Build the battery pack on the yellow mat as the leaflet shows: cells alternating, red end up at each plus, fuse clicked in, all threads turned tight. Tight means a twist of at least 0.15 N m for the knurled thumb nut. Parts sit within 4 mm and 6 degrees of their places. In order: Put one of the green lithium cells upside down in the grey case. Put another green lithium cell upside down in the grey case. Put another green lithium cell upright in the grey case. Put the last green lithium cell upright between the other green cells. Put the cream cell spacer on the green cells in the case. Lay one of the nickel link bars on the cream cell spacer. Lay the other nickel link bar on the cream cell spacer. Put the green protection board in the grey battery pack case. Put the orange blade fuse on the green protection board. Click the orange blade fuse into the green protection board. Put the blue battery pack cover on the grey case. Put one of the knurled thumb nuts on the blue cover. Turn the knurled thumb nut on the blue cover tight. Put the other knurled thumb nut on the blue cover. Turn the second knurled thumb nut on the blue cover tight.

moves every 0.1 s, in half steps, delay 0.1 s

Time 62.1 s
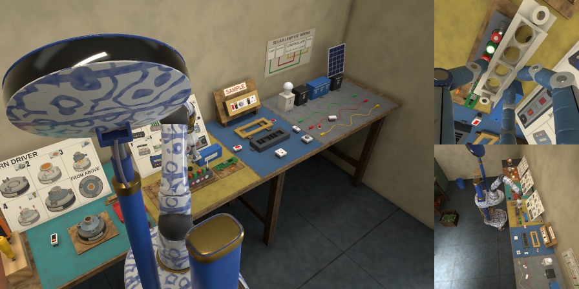C539 R473745537501600497442503582034t500466647i516513644m485513643e468643467

R547504503495500498500
R528516501
R511520500
R503520501
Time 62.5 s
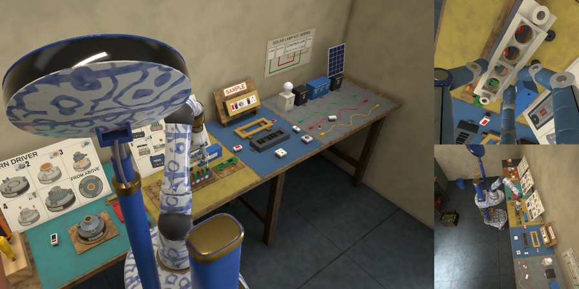C539 R480747537502600495442506582034t500466647i516513644m485513643e470645469

R500528500
R500536500
R500548500
R500554500
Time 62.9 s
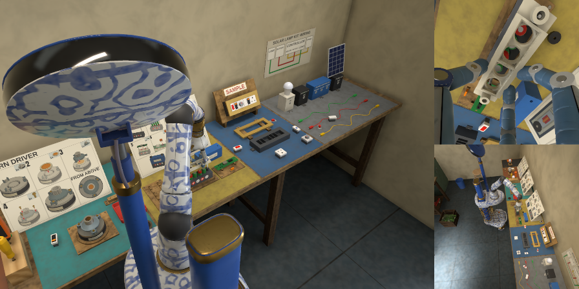C539 R480755537502600494442506582034t500466647i516513644m485513643e470648473

R500544500500500500500
R499528498
R499512498
hold
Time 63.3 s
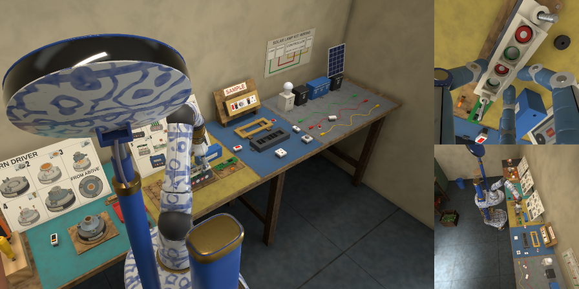C539 R480762537502600494442506582034t500466647i516513644m485513643e471650476

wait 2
Rt500510498i497495499m502495500
Rt500499502i511502505m488503506
Rt500474505i531514508m468515509
Rt500460502i543521505m454523504
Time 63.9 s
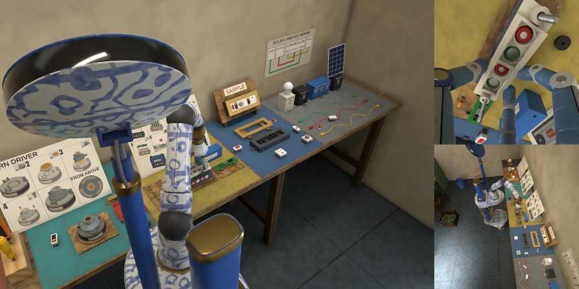C539 R480762537502600494442506582036t500466648i518514645m483514645e471650476

Rt500461498i540522499m458523498
Rt500477496i528516495m471515494
Rt500489497i516509495
Rt500494498
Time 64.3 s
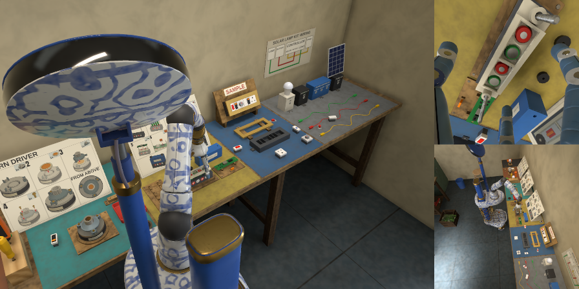C539 R480762537502600494442506582139t500422648i566538649m432539648e471650476

Rt500496498m498501499
R500494500t500509499i497498499m503498499
R500480500t500513500i492495500m509495500
R500460500t500513500i490494500m510495500
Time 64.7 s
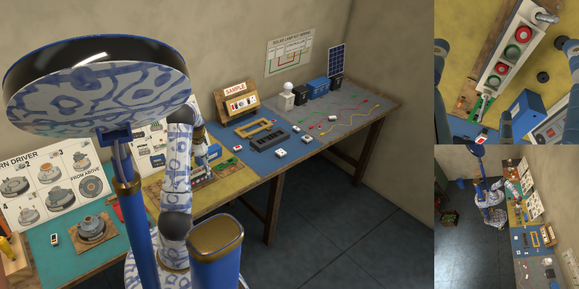C539 R480761537502600494442506582142t500420647i570540647m430540647e471650475

R502434499t500508500i491495500m510495500
R503416501508504499500t500506499i491495499m509495499
R507406502527514499500t500504500i491495500m509495500
R512408504544526499500t500504500i491495500m510494500
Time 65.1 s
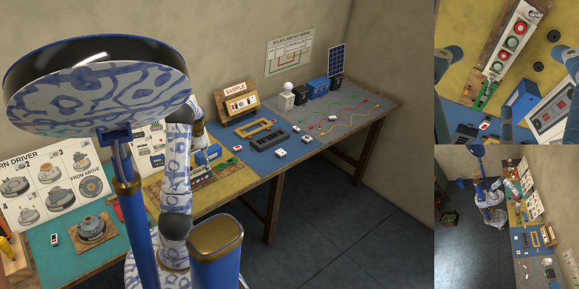C539 R481746538503600500445501583113t500435647i556532647m445532647e470641464

R517422507551538501500t500506500i490494500m510494500
R522442514549550506500t500507500i490494500m510494500
R528464520538558512500t500508500i490494500m510494500
R531480523530564519500t500508500i490494497m510494496
